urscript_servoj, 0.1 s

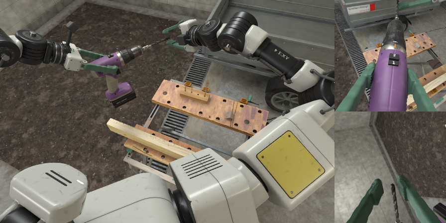R joints -16 107 65 110 -42 -2 25, 704 -412 451, 82 31 -47, -47 -9 -88, 29. L joints 137 8 -79 72 -57 19 -91, 655 -153 443, 13 -75 -65, -98 -18 1, 55. Torso joints 397. Camera 52 -193 948, 53 -15 -83, -35 -94 -6
servoj([-0.2720, 1.8697, 1.1400, 1.9203, -0.7405, -0.0373, 0.4320]) # right
rq_move(196) # right
servoj([2.3927, 0.1414, -1.3720, 1.2618, -0.9952, 0.3312, -1.5911]) # left
rq_move(143) # left
set_torso([0.397])

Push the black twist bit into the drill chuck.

servoj([-0.2375, 1.9067, 1.1201, 1.9705, -0.8336, -0.2357, 0.5155]) # right
servoj([2.3925, 0.1498, -1.3649, 1.2746, -0.9921, 0.3281, -1.5852]) # left
rq_move(163) # left
